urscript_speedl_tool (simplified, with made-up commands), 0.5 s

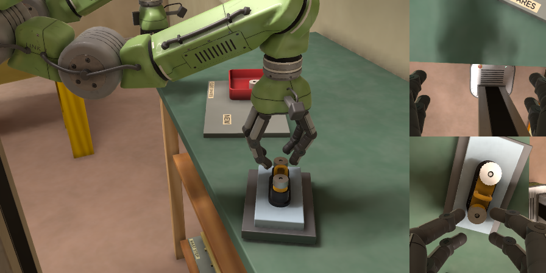R 113 406 634, 1 100 0, -99 1 -16, 30, tips 18 -23 147, 18 23 146, -18 22 146, -18 -23 146. L -142 396 1088, 0 100 0, 30 0 -95, 126, tips 18 74 147, 18 -74 147, -18 -74 147, -18 74 147. Base. Camera 491, -2 50 87, 100 3 0

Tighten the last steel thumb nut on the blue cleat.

right: speedl(in_tool([0.001, 0.008, -0.001, -0.01, -0.01, -0.55]), a=5)
right: rq_move(195)
right: set_thumb([0.000, 0.000, 0.000])
right: set_index([0.000, 0.000, 0.000])
right: set_middle([0.000, 0.000, 0.000])
right: set_ring([0.000, 0.000, 0.000])
left: speedl(in_tool([0.000, 0.000, 0.000, 0.00, 0.00, 0.00]), a=5)
left: rq_move(0)
left: set_thumb([0.000, 0.000, 0.000])
left: set_index([0.000, 0.000, 0.000])
left: set_middle([0.000, 0.000, 0.000])
left: set_ring([0.000, 0.000, 0.000])
set_base([0.000, 0.000, 0.000])
